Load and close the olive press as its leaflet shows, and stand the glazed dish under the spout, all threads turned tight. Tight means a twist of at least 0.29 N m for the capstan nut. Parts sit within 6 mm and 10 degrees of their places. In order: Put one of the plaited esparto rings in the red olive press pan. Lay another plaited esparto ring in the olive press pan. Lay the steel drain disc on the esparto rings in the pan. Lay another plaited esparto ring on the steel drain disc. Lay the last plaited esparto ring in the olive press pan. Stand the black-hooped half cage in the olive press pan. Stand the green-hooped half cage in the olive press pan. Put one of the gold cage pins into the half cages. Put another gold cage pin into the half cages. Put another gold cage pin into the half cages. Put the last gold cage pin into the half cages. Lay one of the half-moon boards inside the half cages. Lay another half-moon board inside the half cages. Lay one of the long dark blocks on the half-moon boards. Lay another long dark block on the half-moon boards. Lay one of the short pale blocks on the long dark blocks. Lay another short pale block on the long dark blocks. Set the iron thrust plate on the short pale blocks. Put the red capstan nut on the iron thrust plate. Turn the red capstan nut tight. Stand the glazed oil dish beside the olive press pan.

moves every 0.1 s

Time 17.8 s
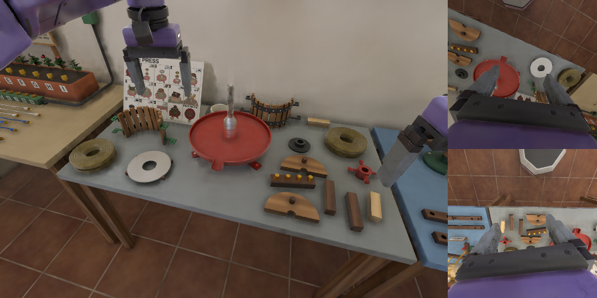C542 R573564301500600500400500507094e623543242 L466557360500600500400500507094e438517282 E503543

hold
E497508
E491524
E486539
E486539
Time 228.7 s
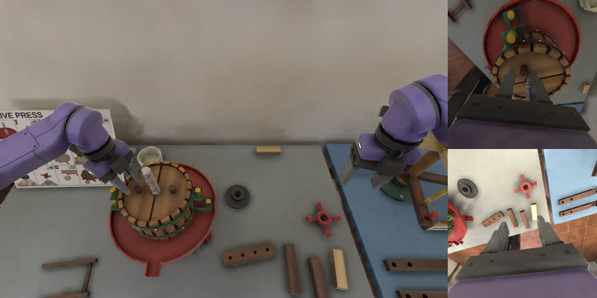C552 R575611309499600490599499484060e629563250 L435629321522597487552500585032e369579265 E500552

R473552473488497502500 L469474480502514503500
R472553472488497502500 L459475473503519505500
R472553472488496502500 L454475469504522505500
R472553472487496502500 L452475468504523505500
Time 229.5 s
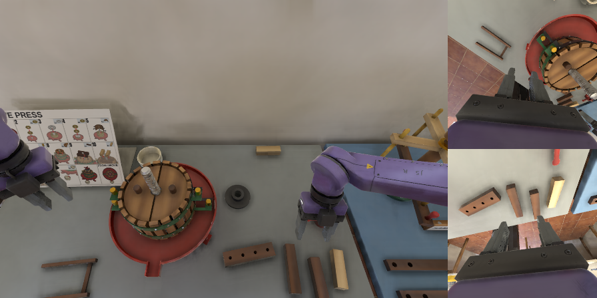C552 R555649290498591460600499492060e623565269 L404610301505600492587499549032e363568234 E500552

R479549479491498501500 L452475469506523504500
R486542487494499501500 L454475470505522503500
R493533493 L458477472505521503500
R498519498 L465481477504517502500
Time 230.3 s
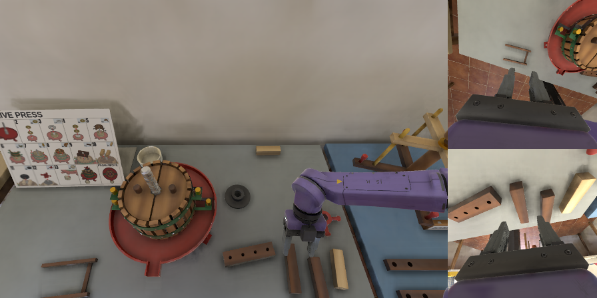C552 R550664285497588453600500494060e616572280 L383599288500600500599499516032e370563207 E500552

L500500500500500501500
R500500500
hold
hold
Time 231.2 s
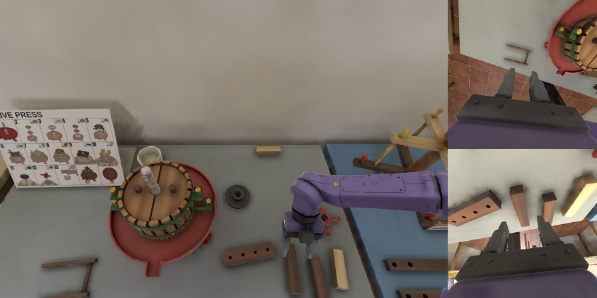C552 R550669285497588453600500494060e615574281 L383599287500600500599500516032e370563206 E500552

R500531499
R500528499
R500522500
R500517500
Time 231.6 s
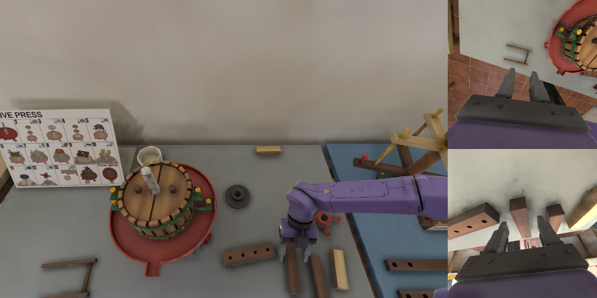C552 R550679285498588453600500495060e612579284 L383599287500600500599500516032e370563206 E500552

hold
R500504500
hold
R500500500500500500460
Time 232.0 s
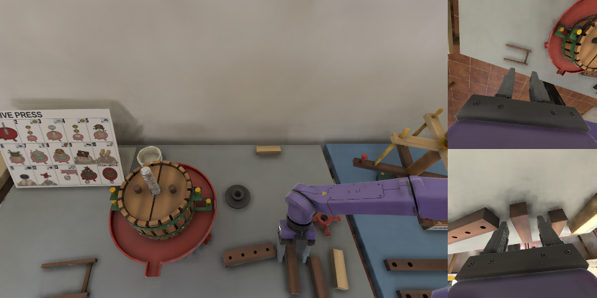C552 R550682285498588453600500495060e611581285 L383599287500600500599500516032e370563206 E500552

R500500500500500500460
R500500500500500500460
R500500500500500500469
hold
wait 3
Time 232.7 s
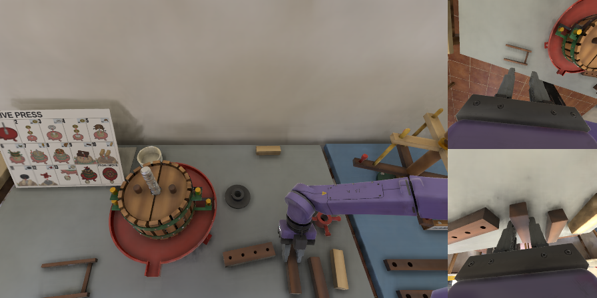C552 R550682285498588453600500495029e611581285 L383599287500600500599500516032e370563206 E500552

R500491500
R499481501500501500500
R494471502500505500500
R487464502500509500500
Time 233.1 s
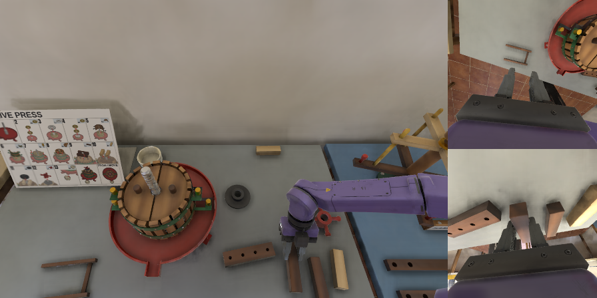C552 R549675285496589454600500491029e613578283 L383599287500600500599500516032e370563206 E500552

R478457504500514500500
R471450505499519500500e506489493
R467446507499522500500e506491493
R465444507499523500500e506490494
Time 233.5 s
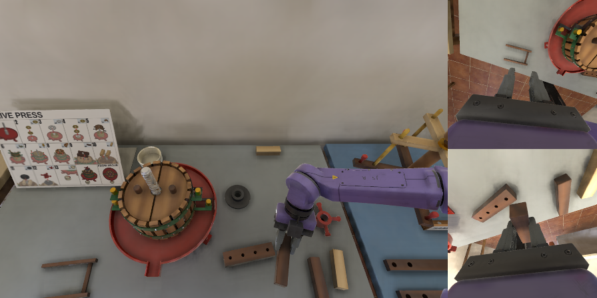C552 R539658287486589456595500469029e616574281 L383599287500600500599500516032e370563206 E500552

R465444507500523501500e502488496 L500500500
R464445507500523501500
R463448508499523501500
R460452508499523500500
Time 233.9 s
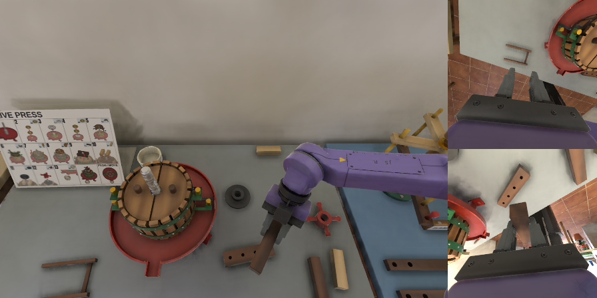C552 R526638290474589462583500444029e616569280 L383599288500600500599500516032e370563207 E500552

R457458510499523500500
R455463510500523501500
R451469511500523501500
R449473512500523501500
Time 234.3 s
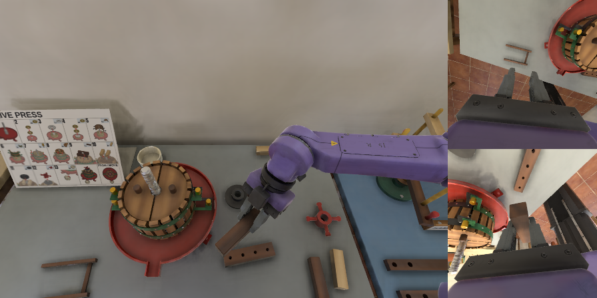C552 R510625294465589470564500423029e610565286 L383599288500600500599500516032e370563207 E500552

R445480513500523501500
R443485514500523501500
R439491515500523501500
R437494515500523501500e451499528
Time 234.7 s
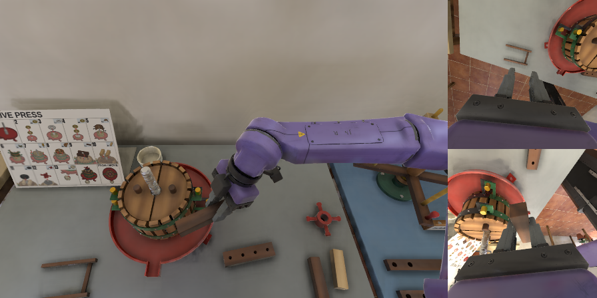C552 R490620299458589481540499408029e597562296 L383599288500600500599500516032e370563206 E500552

R436497516501524501500
R436499516501523501500
R438501516501523501500
R442502516501521501500
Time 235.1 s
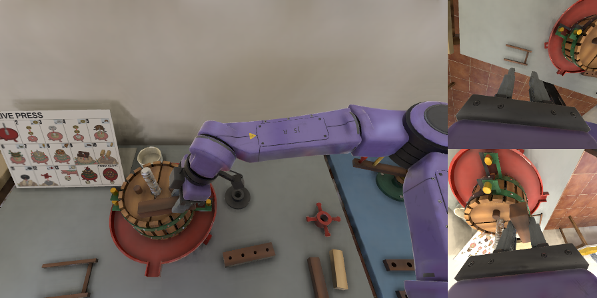C552 R467621305454589494512499401029e578562305 L383600288500600500599500516032e370563206 E500552

R454505516501516501500
R469510516501511501500
R484514516501506501500
R494516515
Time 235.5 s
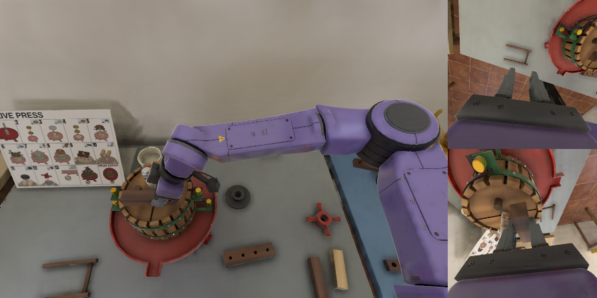C552 R457624310454589500499500400029e566563307 L383600288500600500599500516032e371563206 E500552

R498512511
hold
R500501502
hold
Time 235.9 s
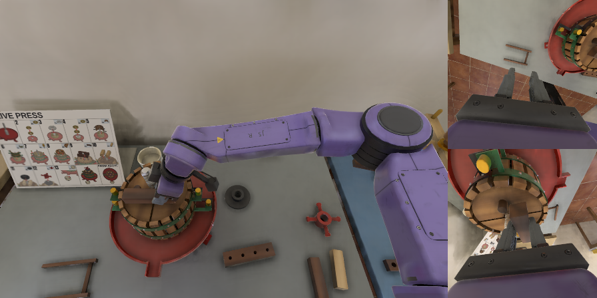C552 R456626312453588501499500400029e565565307 L383600288500600500599500516032e370563206 E500552

hold
hold
hold
R501504500
R501509501
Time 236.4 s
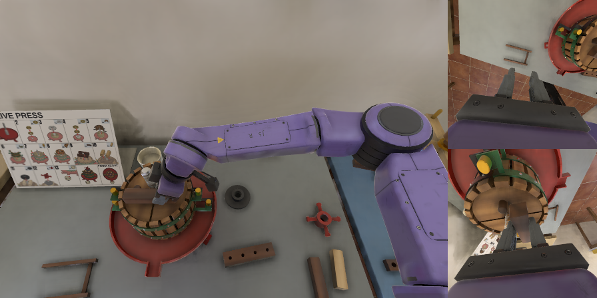C552 R457627313453588501499500400029e565565307 L383600288500600500599500516032e370563206 E500552

R501512501
R500513501
R500512500
R500512500500501500500
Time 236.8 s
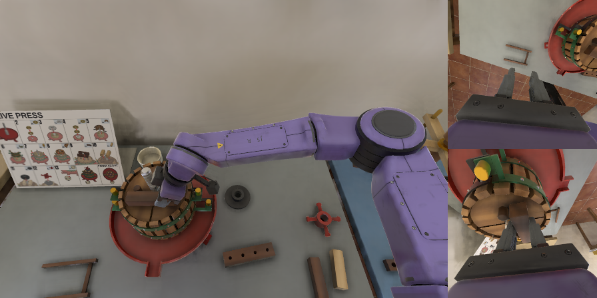C552 R457632313453588501499500400029e565568307 L383600288500600500599500516032e370563206 E500552

hold
R500504499
hold
hold
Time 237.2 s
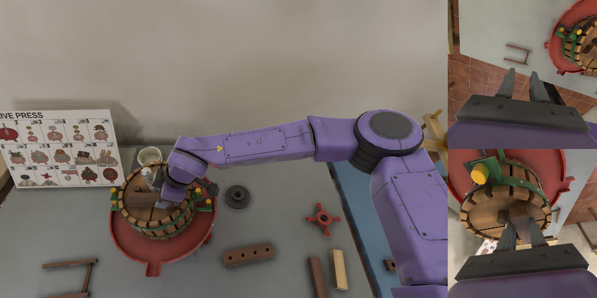C552 R456633313453588501498500400029e565569308 L383600288500600500599500516032e370563206 E500552

hold
R501494500500500500510
R501488500500499500506
R505481499500498500500
R511479496500496500500
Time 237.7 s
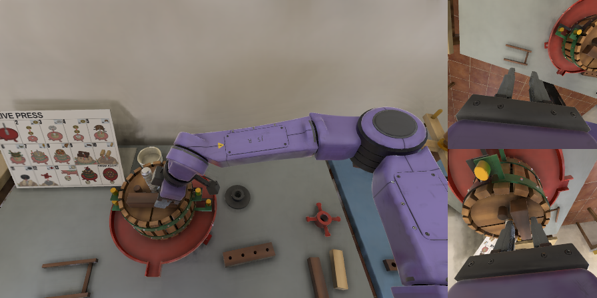C552 R457630313453588501499500400035e565567307 L383600288500600500599500516032e370563206 E500552

R525484491500491500500
R539491486500485500525
R552498483499481500500
R559499480499478500500
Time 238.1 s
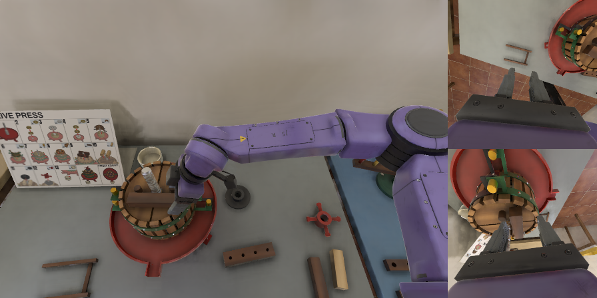C552 R469625308454588494514501401060e577565305 L383600288500600500599500516032e370563206 E500552

R563500479499477500500
R564500478500476500500
R564501478500476499500
R564501477500475499500
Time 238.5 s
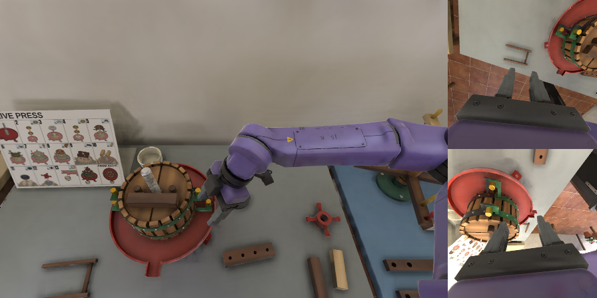C552 R491625301457588482541501409060e597566297 L383600288500600500599500516032e370563206 E500552

R564501478499475499500
R565501478499476499500
R564504479499476499500
R563507479499476499500
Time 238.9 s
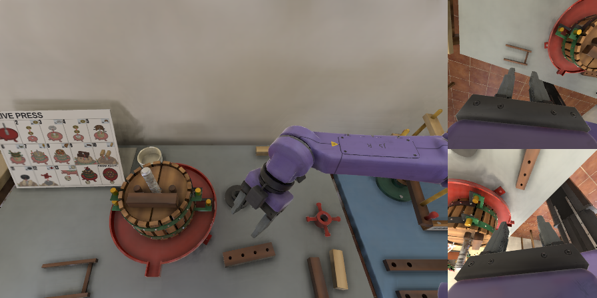C552 R513626293464588470566501424060e612565284 L383600288500600500599500516032e370563206 E500552

R560513480499475499500
R558519481499476499500
R556528482500476499500
R555534483500476499500
